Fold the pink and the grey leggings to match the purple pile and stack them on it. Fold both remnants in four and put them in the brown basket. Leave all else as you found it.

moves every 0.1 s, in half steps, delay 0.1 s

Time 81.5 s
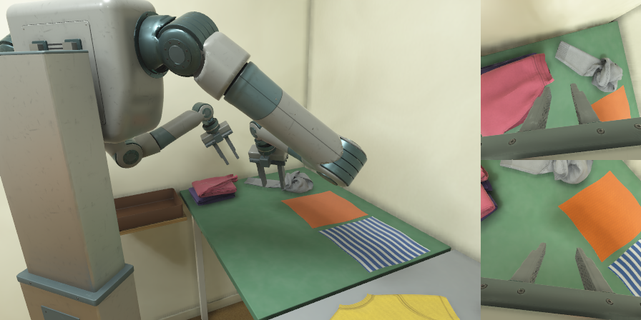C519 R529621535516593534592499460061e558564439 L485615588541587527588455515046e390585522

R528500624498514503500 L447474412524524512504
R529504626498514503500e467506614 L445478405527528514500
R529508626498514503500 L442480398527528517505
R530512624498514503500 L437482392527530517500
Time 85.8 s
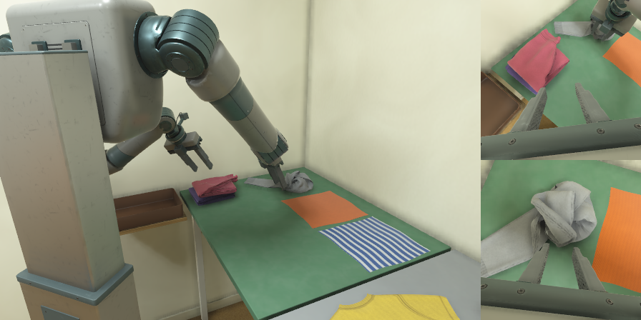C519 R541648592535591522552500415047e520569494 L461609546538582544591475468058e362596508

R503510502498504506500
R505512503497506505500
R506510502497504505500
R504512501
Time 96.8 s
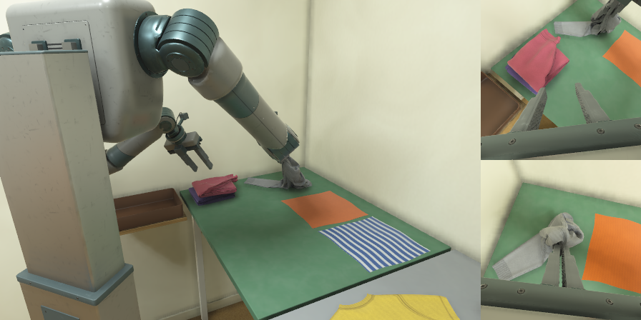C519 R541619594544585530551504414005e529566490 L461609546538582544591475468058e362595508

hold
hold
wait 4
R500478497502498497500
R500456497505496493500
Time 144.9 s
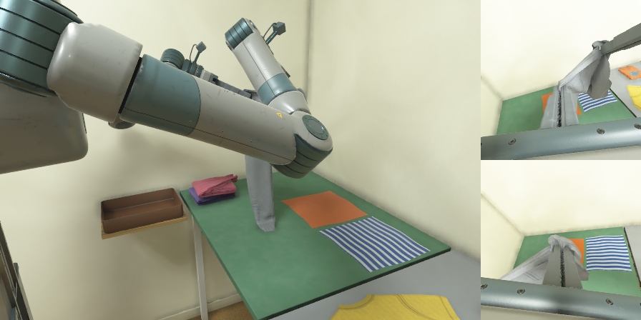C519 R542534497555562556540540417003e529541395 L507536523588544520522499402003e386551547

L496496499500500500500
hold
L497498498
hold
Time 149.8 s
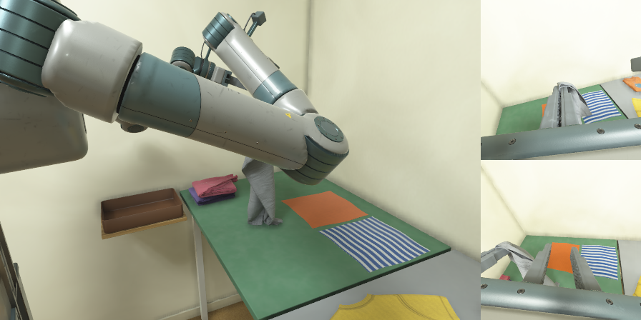C519 R533526481558553562554532422039e534540384 L518532520589538525527499404003e399555541

hold
hold
hold
hold
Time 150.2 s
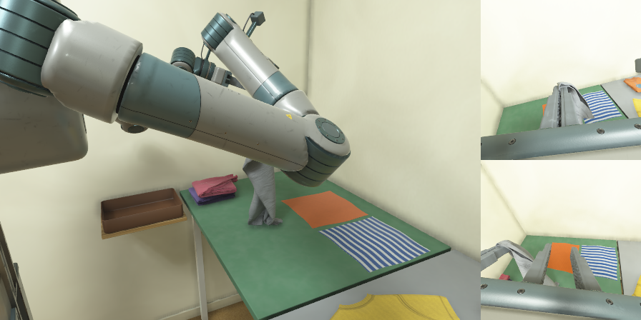C519 R533526481558553562554531422039e534540384 L518533520589538526528499404003e400555541

hold
hold
hold
hold
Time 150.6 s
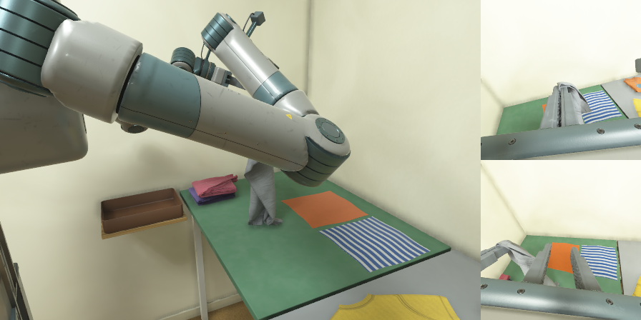C519 R533526481558553562554531422039e534540384 L518533520589538526528499404003e400555541

hold
hold
hold
hold
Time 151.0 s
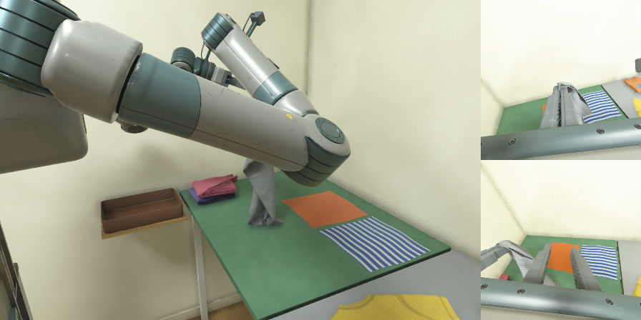C519 R533526481558553562554531422039e534540384 L518533520589538526528499404003e400555541

hold
hold
hold
hold
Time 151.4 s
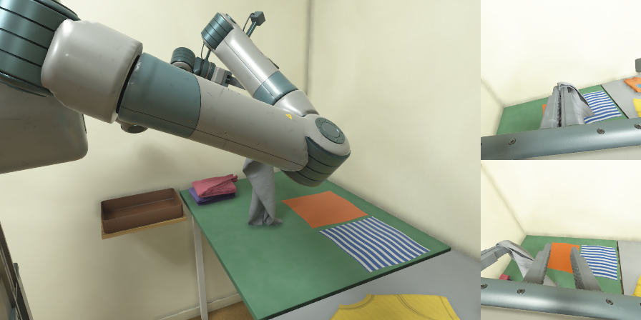C519 R533526481558553562554531422039e534540384 L518533520589538526528499404003e400555541

hold
hold
hold
hold
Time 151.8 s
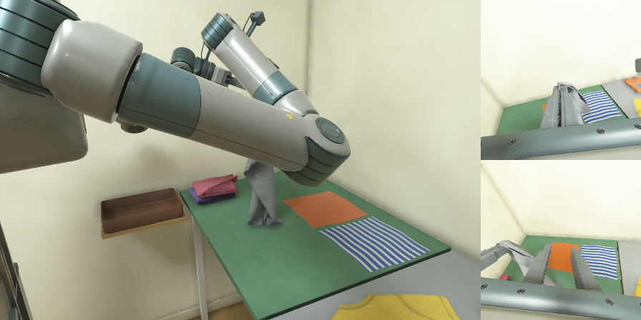C519 R533526481558553562554531422039e534540384 L518533520589538526528499404003e400555541

hold
hold
hold
hold
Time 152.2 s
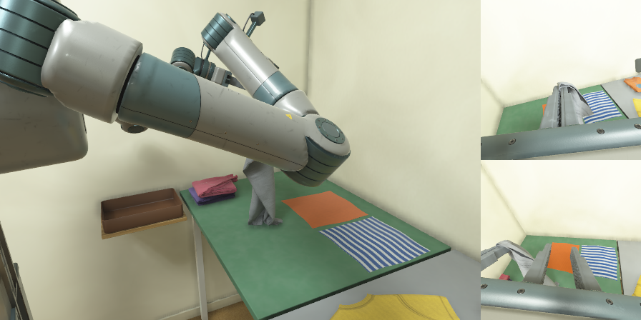C519 R533526481558553562554531422039e534540384 L518533520589538526528499404003e400555541

hold
hold
hold
hold
hold
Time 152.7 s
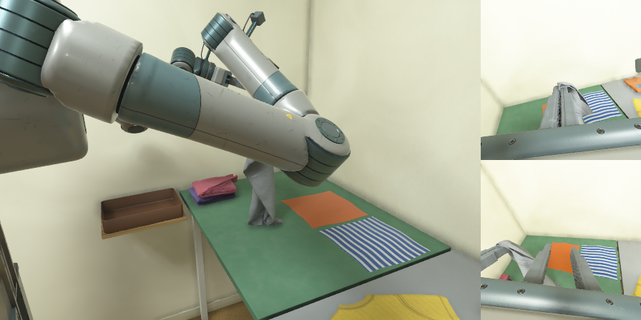C519 R533526481558553562554531422039e534540384 L518533520589538526528499404003e400555541

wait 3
R495506497501494496500
R492516494500488493500
R487532491500478486500
R485544490501470481500
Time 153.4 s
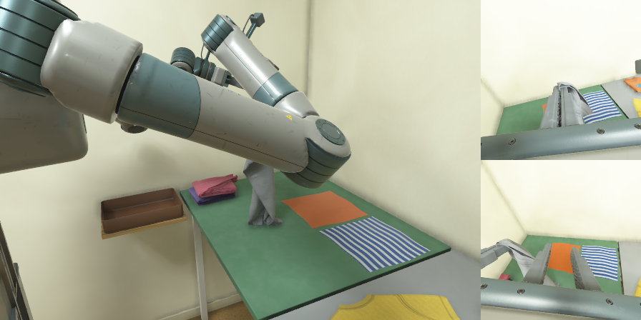C519 R532528480557552564558530424039e534542380 L518533520589538526528499404003e400555541

R484552489501464478500
R484554491502462477500
R486554492502460477500
R489554495502460477500
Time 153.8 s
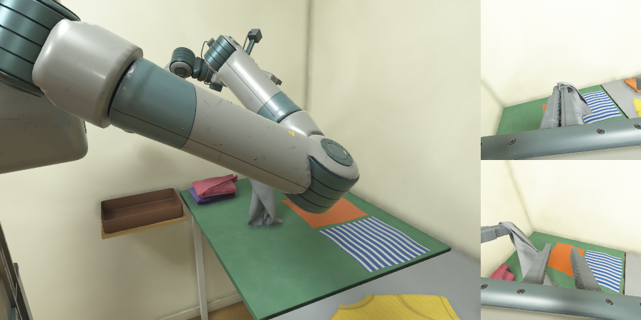C519 R530536479550545574574523436039e533548364 L518532520589538526528499404003e400555541

R492554497502460477500
R493552500503460478500e495502399
R494552505507460480500
R494552513511460481500
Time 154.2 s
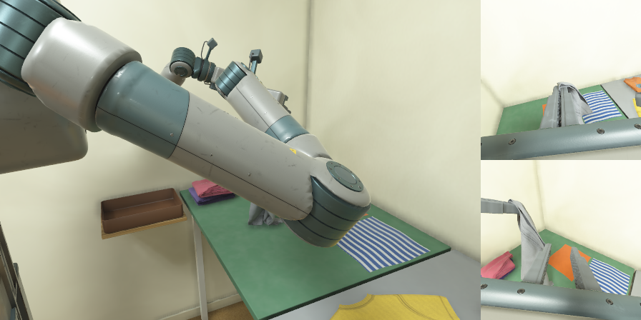C519 R529545479538539584588513454039e532549348 L518533520589538526528499404003e400555541

R492550526513460482500
R489548536515462481500
R491546545515464481500
R491542548514468483500
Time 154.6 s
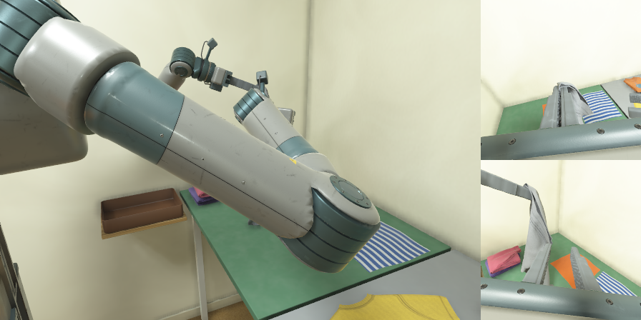C519 R528553484523530592596506474039e530551340 L518532520589538526528499404003e400555541

R492534543512472486500
R493524534510478490500
R495514521
hold
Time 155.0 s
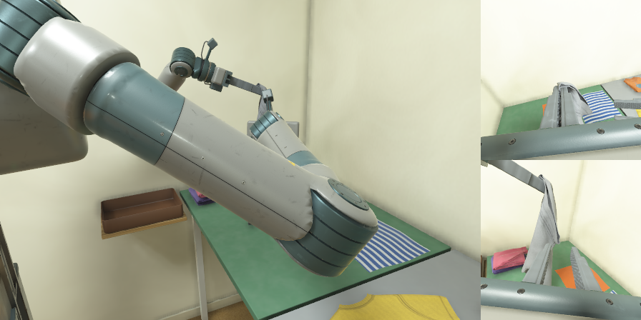C519 R527558490511523597599500488039e530551341 L518533520589538526528499404003e400555541

hold
hold
hold
hold
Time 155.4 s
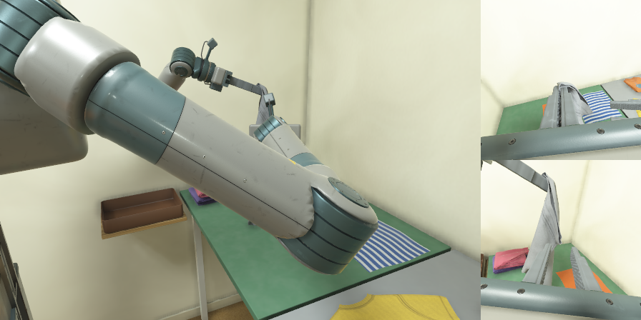C519 R527559491510522597600500490039e531551341 L518533520589538526528499404003e400555541

hold
R497498500
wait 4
R498498506
R498500513500500500497
R498502523
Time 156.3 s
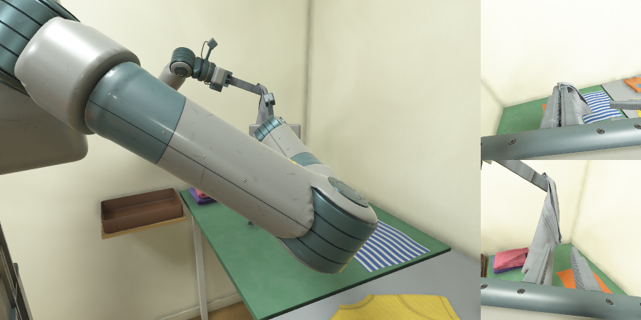C519 R527559492510522597600500490039e531551343 L518533520589538526528499404003e400555541

R499502533500500500497
R500504539
R500504542
R500504542
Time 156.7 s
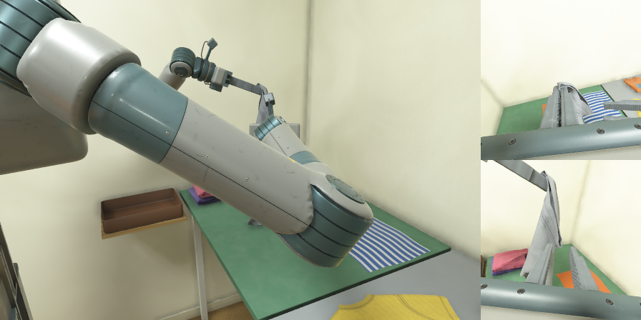C519 R527560497510522597600500490035e531552348 L518533520589538526528499404003e400555541

R498502540500500500496
R500502539
R499502536
R499502529
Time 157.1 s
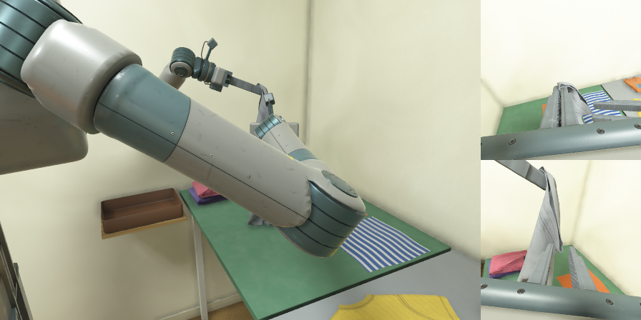C519 R528561504509522597600500490031e531553354 L518533520589538526528499404003e400555541

R497502522
R499502512
hold
hold
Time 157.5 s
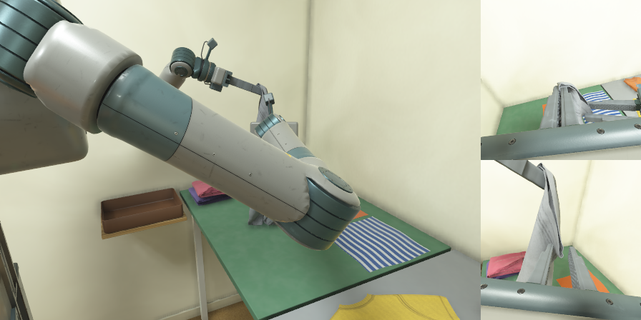C519 R528561507510522597600500490031e530553357 L518533520589538526528499404003e400555541

hold
R498498499501500498491
R498500499501500498483
hold
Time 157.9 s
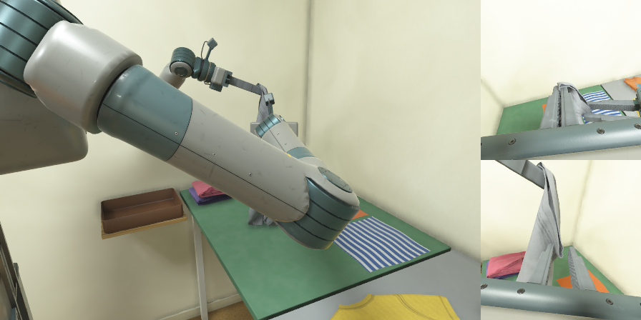C519 R528561507510522597600500490013e530553358 L518533520589538526528499404003e400555541

R497500500
R497500500
R497500500500500500493
R498500499500500500493
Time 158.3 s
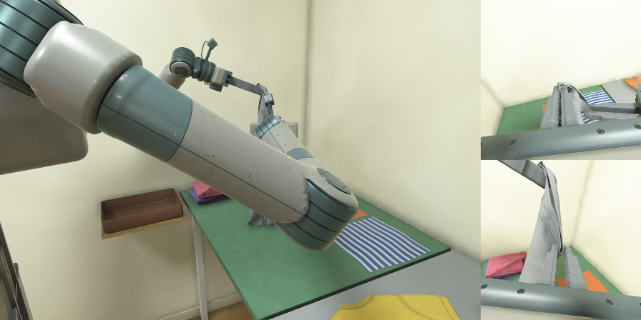C519 R528562508510522597600499490004e530554358 L518533520589538526528499404003e400555541

R500498497500500500495
hold
hold
hold
